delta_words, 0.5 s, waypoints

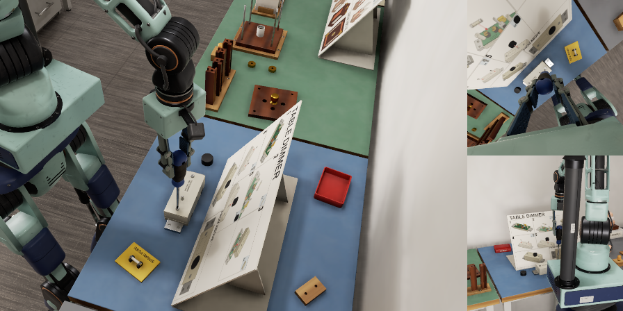R -64 682 565, -1 100 1, -70 0 -71, 31. Base. Camera 1750, 6 76 65, 100 -7 0

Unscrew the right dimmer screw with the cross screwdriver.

R right 1 down 3 away 3 ccw 58 close 30 B500500500
